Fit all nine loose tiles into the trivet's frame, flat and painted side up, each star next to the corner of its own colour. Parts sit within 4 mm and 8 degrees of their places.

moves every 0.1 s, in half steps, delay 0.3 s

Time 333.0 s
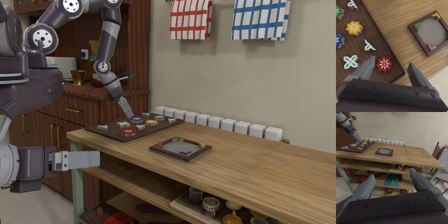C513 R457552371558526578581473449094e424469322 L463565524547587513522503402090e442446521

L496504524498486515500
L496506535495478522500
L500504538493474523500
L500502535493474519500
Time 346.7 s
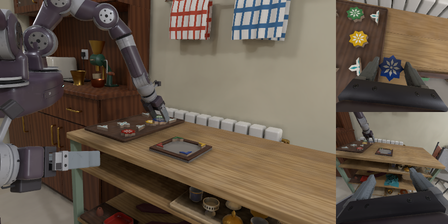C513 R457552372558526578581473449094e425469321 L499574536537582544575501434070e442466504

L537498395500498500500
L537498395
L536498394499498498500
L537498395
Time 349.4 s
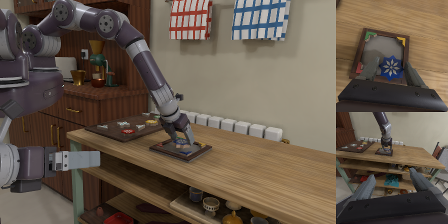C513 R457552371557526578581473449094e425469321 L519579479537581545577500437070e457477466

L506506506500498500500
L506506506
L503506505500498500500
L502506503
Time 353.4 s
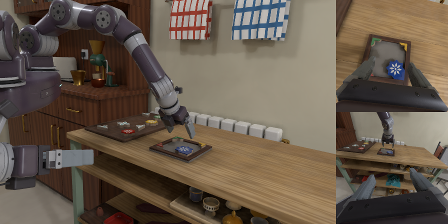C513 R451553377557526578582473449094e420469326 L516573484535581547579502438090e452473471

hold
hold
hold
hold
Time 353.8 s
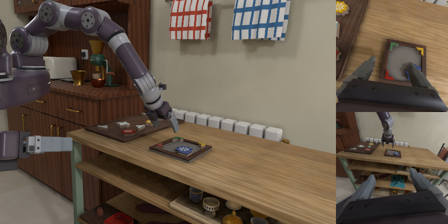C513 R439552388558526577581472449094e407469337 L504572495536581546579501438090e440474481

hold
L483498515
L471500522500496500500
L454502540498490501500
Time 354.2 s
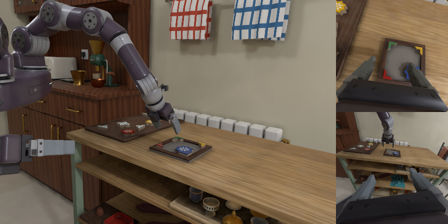C513 R440552386558526578581473449094e407469337 L505573494535581547579501438090e440474481

L437504555497486499500
L426506564497484499500
L421506567498482501500
R498498501 L420506565498480501500
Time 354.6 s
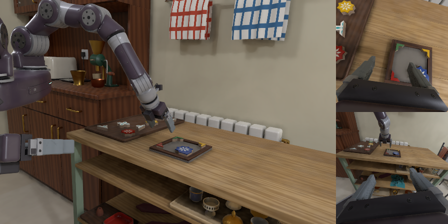C513 R440552386558526578581473449094e407469337 L498573500533582547581501442090e438471483

L421506567498480501500
L421508567498480501500
L421510567498482501500
L423512566498482501500
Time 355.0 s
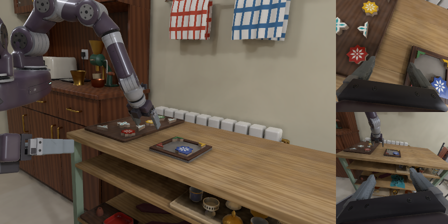C513 R440552386558526578581473449094e407469337 L482574513527582550588500452090e434466490

L424516563498482501500
L438520552498486501500
L455520537
L476516522
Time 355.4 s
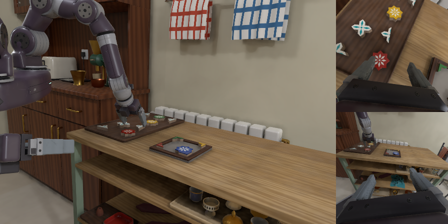C513 R440552386558526578581473449094e407469337 L467577526521583551593499464090e430464498

L491510508
hold
L498500501
hold
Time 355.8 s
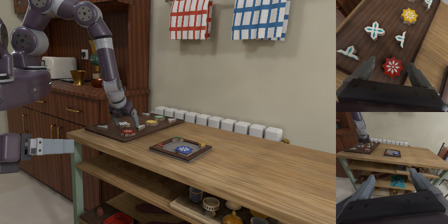C513 R440552386558526578581473449094e407469337 L459580533518584552595499468090e427466503

hold
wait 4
L505508501500496500500
L510518501500494500500
L510524501
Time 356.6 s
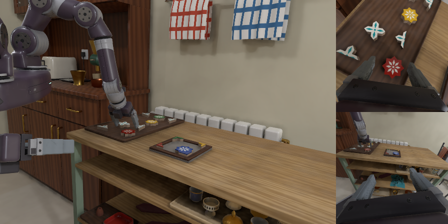C513 R440552386558526578581473449094e407469337 L459581533518584552595499468090e427466503

L505524501500498500500
L501518502500498500500
L498510501
L500504500
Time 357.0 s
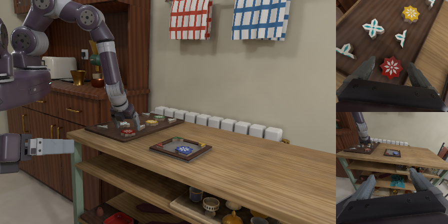C513 R440552386558526578581473449094e407469337 L460584533516583553596500471090e429470503

hold
hold
hold
L499498503498500501469
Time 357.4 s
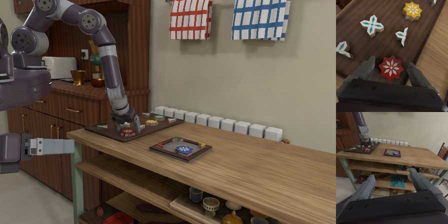C513 R440552386558526578581473449094e407469337 L461587533516583553596500472090e430472502

hold
L498500501500500500500
hold
hold
hold
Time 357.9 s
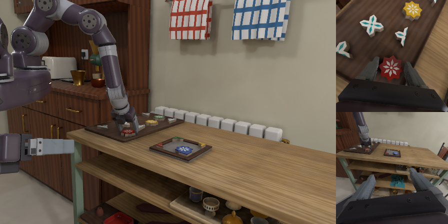C513 R440552386558526578581473449094e407469337 L461587533515584552596500472070e431472503

L497488502
L498474501
L507452496500506500500
L515440486500512500500
L529450475500522500500
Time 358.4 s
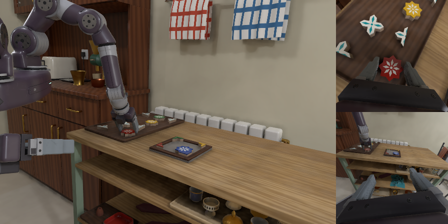C513 R440552386558526578581473449094e407469337 L461586533515584553596500472070e430472503

L544470464500532500500
L551488457500538500500
L555494455500538500500
L553498456500538500500
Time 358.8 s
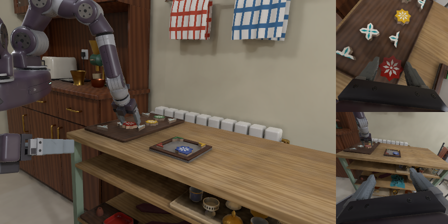C513 R440552386558526578581473449094e407469337 L464576530520584551593500464070e428463501

L552498454499538498500
L552498454499538498500
L554498453499538498500
L554498453500538500500
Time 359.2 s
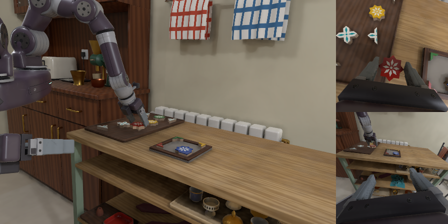C513 R440552386558526578581473449094e407469337 L475575521532584544580501440070e429463498

L551498453500538500500
L551498453497538499500
L549498454497538499500
L552496454499538498500
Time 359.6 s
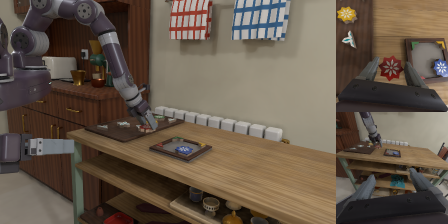C513 R440552386558526578581473449094e407469337 L487575511543584534561501421070e430465496

L551498453500538500500
L549502454500536500500
L547506457499532498500
L539514464499524498500
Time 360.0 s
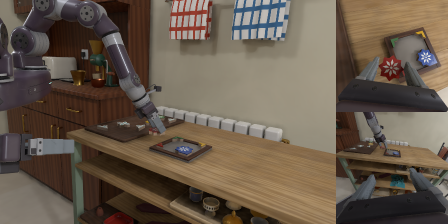C513 R440552386558526578581473449094e407469337 L498575501550584521537500407070e433467494

L530520472499514498500
L516518483
L506510494500502500500
hold
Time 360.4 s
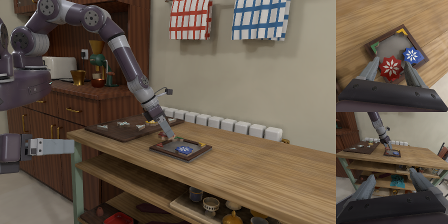C513 R440552386558526578581473449094e407469337 L507577492553584509516501401070e437471493

hold
hold
hold
hold
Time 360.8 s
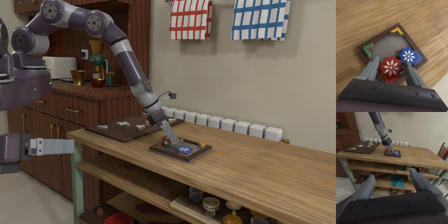C513 R440552386558526578581473449094e407469337 L510580489553584508513501401070e439474492

hold
L498500501
L497506499497500499500
L497508499
L497508499
L498506501
L497508499
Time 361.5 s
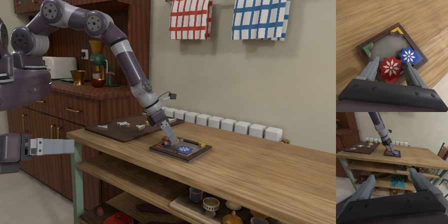C513 R440552386558526578581473449094e407469337 L510581489553584507513500401070e439475492

L497508502
L496508500
L493506500
L492506498
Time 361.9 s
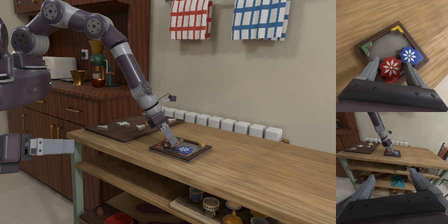C513 R440552386558526578581473449094e407469337 L510583489553584507513500401070e439477492

L495506499
L496508500
L497506502
hold
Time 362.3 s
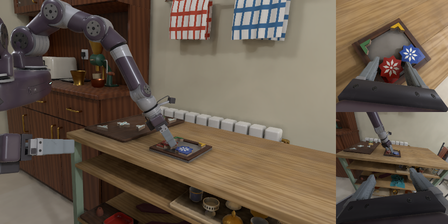C513 R440552386558526578581473449094e407469337 L509585489553584507513500401070e439479492

L498498501
hold
hold
L498498501499500498520
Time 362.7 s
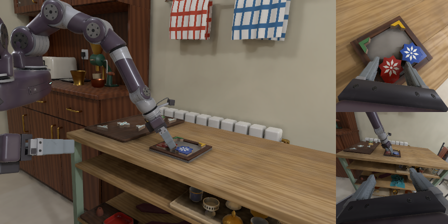C513 R440552386558526578581473449094e407469337 L509586489553584507513500401070e438481492

hold
hold
hold
hold
hold
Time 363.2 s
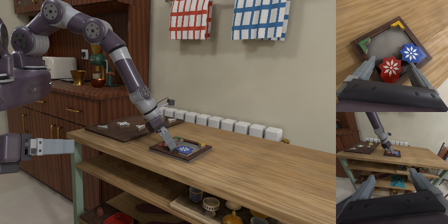C513 R440552386558526578581473449094e407469337 L509586489554584506513499401090e438481492

L497484502
L496466505
L493450523500490500500
L488448545500480500500
L482464567502470499500
L480486582502464499500
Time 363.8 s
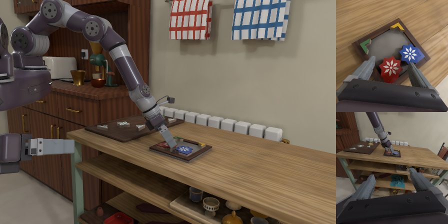C513 R440552386558526578581473449094e407469337 L509583489554584506513499401090e437478492

L477498589500462500500
L476500592500462500500
L476500592502462499500
L476500592502462499500
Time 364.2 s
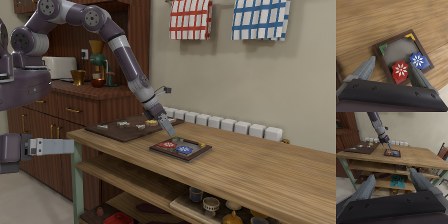C513 R440552386558526578581473449094e407469337 L506576501552583517531499405090e437470496

L475500590502462499500
L475500590502460499500
L475498590502460499500
L474498591502462499500
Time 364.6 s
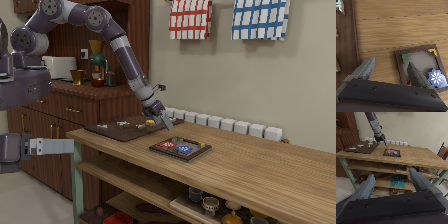C513 R440552386558526578581473449094e407469337 L502576519547583530555499417090e437469502

L475498590502462499500
L473500589502462499500
L473500587502462499500
L474498588503462498500
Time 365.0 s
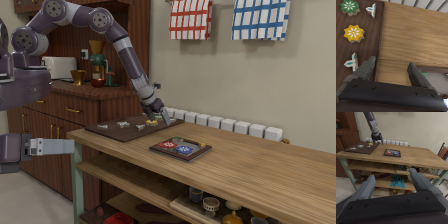C513 R440552386558526578581473449094e407469337 L497576537537583542576499435090e438470510

L474498588504462500500
L473500587503462501500
L474502584502464499500
L475506581502468499500
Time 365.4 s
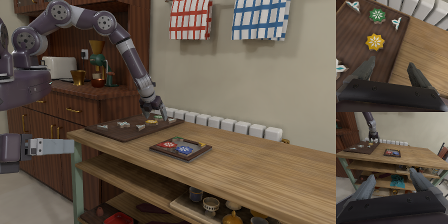C513 R440552386558526578581473449094e407469337 L492576555525582552591499458090e439471517

L478514567502478499500
L486520551502490499500
L493518527
L496510509
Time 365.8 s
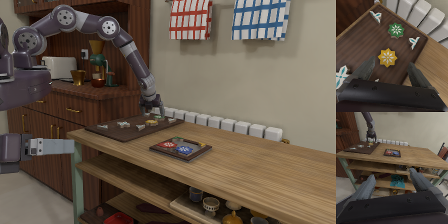C513 R440552386558526578581473449094e407469337 L487577573511581557598499482090e440475526

L498502501500500500500
hold
hold
hold
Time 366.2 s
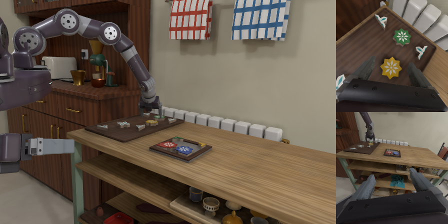C513 R440552387558526578581473449094e407469337 L485581579508581558599499487090e440480530

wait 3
L499510503500498500500
L501520502500496500500
L501526502500496500500
L501522502
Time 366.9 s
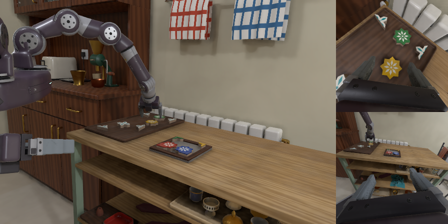C513 R440552387558526578581473449094e407469337 L485581579508581558599499487090e440480530

L498518501
L498510501
L498504501500500500500
hold
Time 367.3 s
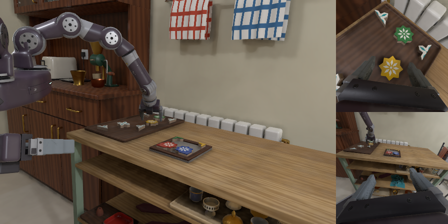C513 R440552387558526578581473449094e407469337 L486586580506581558599500489090e441485530

hold
hold
L498498501500500500469
hold
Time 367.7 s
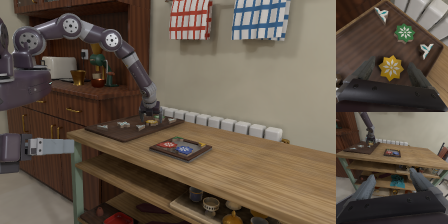C513 R440552387558526578581473449094e407469337 L486587580506581558599500489090e441486530

L498500501
hold
hold
hold
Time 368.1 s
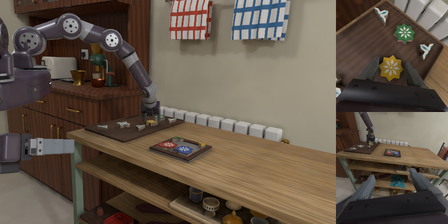C513 R440552386558526578581473449094e407469337 L486587580506581558599500489070e441486530

L498488501
L498476501
L498462501
L498456501
L496456500
L498458501
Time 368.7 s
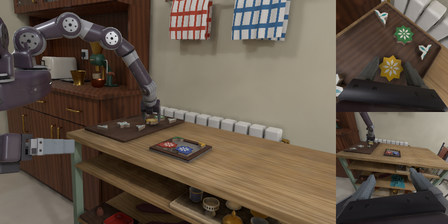C513 R440552387558526578581473449094e407469337 L486584580506581558599500489070e441484530

L498462501
L498468501
L497480502
hold
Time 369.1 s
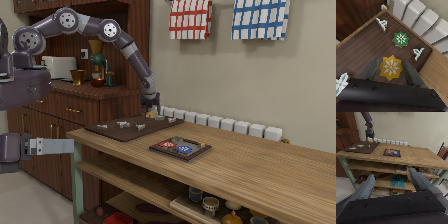C513 R440552387558526578581473449094e407469337 L486576579507581558599500489070e440477530

L498498501
hold
B501499500
B507493500
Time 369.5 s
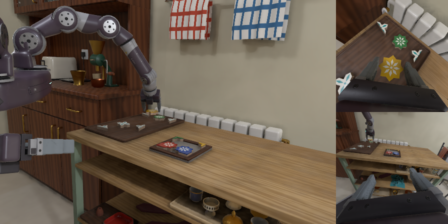C513 R440552387558526578581473449094e407469337 L486572580506581558599500489070e439473529

B517481500
B526471501
B531465501
B529468501
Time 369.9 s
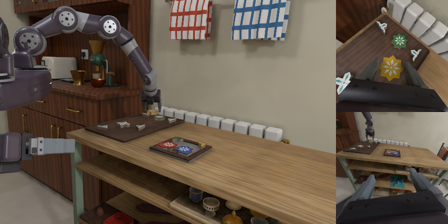C513 R442552386558526577581472449094e409469336 L487572579507581558599500489070e440473529

B522476500
B510488500
hold
hold
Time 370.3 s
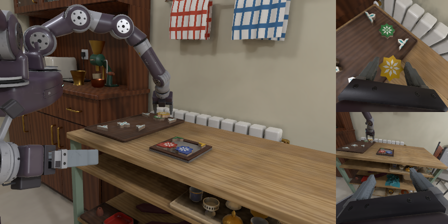C513 R458553373557526578582473449094e422469325 L502573566506581559599501490070e454473518

hold
hold
hold
hold
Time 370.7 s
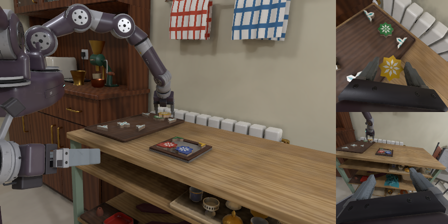C513 R457552373558526578581472449094e425469323 L502572566506581558599499490070e456473516

hold
hold
hold
hold
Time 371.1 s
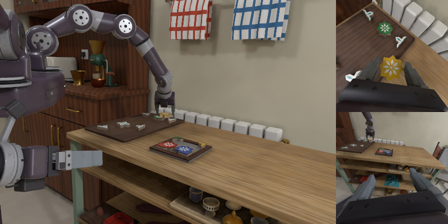C513 R458552373557526578581473449094e425469323 L503572566506581558599500490070e457473515

L503498489500502500500
L507498477500506500500
L515500463500514500500
L519502451500522500500
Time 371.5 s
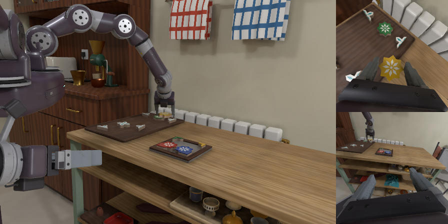C513 R458552373557526578581473449094e425469323 L503573566506581558599500489070e457473516

L524502443500530500500
L526500439500536500500
L525502438497536499500
L527502437497538499500
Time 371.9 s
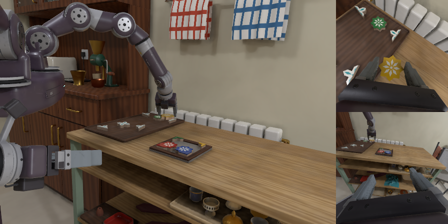C513 R458552373557526578581473449094e425469323 L507573557513581558597500478070e457472511

L525502438500538500500
L524502436500538500500
L526500435500536500500
L525500438498536501500
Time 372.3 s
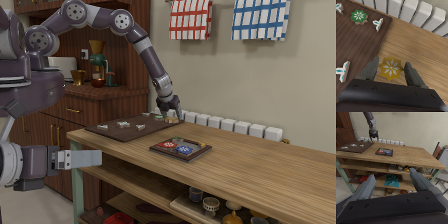C513 R458552373557526578581473449094e425469323 L513574544528581551588500452070e457470506

L525502438498536501500
L525500438499538498500
L524500436499538498500
L523502434499538498500
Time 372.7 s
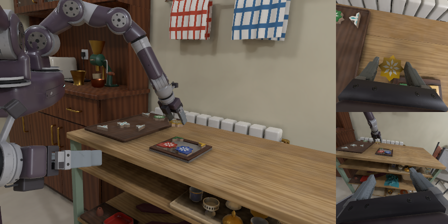C513 R458552373557526578581473449094e425469323 L518574530540581543572501431070e456470500

L523502434500536500500
L524502436500536500500
L524504436498538501500
L523506437498538501500
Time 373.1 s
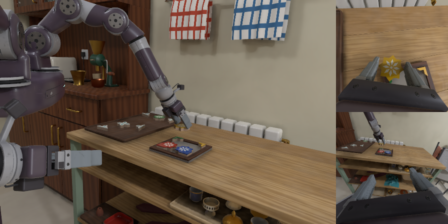C513 R458552373557526578581473449094e425469323 L524575517550581530551500414070e454471496

L523506437499536498500
L521510438499532498500
L519516446499524498500
L516518457500514500500
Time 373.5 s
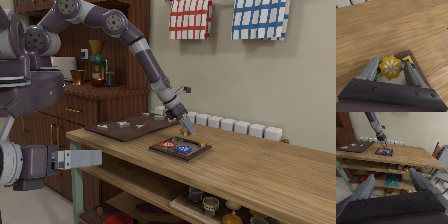C513 R458552373557526578581473449094e425469323 L529576503556582516527501404070e454473493

L509514476
L504508491499502498500
hold
hold
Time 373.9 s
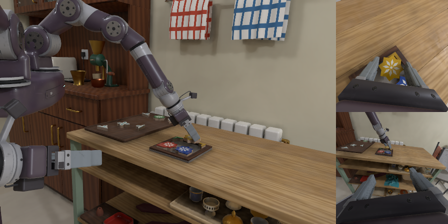C513 R458552373557526578581473449094e425469323 L533580492557582508512501401070e455479489

hold
hold
hold
hold
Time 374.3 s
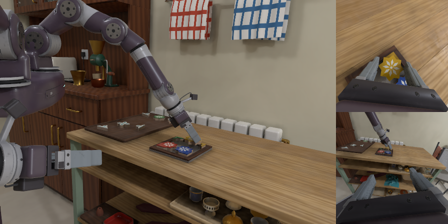C513 R458552373557526578581473449094e425469323 L533581492558581507512500401070e455480489

hold
L497500502
L496504500
L496506500
L498508501
L498508501
L498508501
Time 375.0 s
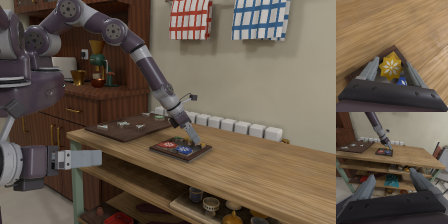C513 R458552373557526578581473449094e425469323 L533582492558581507512500401070e455481489

L500506500
L503504501
L503504501
L503506501
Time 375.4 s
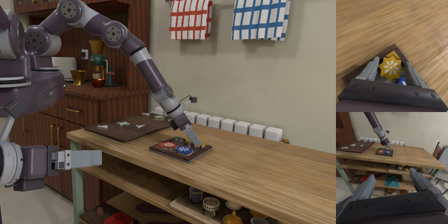C513 R458552373557526578581473449094e425469323 L533584492558581507512500401070e455483489

L503508501
L500506500
L498504501
hold
